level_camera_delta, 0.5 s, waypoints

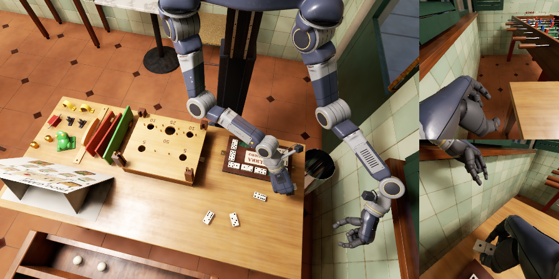R 350 954 302, 45 89 7, 15 0 -99, 11, tips 15 27 124, 15 62 126, 6 44 69, -10 40 61, -21 39 55. L 477 897 113, -56 83 -5, -8 0 100, 26, tips 15 -18 124, 15 -76 126, 6 -43 74, -10 -41 66, -21 -39 60. Base. Camera 1789, 2 88 48, 100 -2 0

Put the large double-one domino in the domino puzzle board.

R467486619499527506489t502517495i502484494m500500494r499501496l500501497 L500500501500500500499t500500500i500500500m500500500r500500500l500500501 B500500500
